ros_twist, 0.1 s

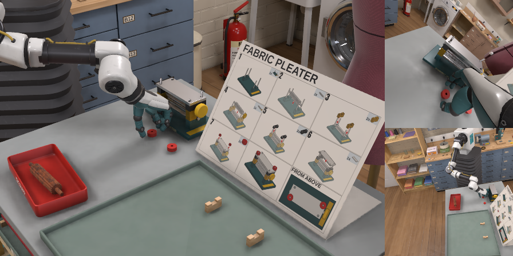R 400 -452 22, 0 0 -100, 82 58 0, 41, tips 15 19 125, 24 75 126, 6 75 125, -10 40 66, -21 39 60. Base. Camera 434 -1702 786, 5 85 -52, 100 -6 0

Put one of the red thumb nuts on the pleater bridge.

twist: {linear: {x: 0.002, y: 0.001, z: -0.007}, angular: {x: 0.00, y: 0.00, z: 0.00}}
gripper: {position: 0.016}
thumb: {thumb_x: 0.000, thumb_y: 0.037, thumb_z: 0.000}
index: {index_x: 0.000, index_y: -0.043, index_z: 0.000}
middle: {middle_x: 0.000, middle_y: -0.036, middle_z: 0.000}
ring: {ring_x: 0.000, ring_y: 0.000, ring_z: 0.000}
little: {little_x: 0.000, little_y: 0.000, little_z: 0.000}
cmd_vel: {linear: {x: 0.000, y: 0.000}, angular: {z: 0.00}}
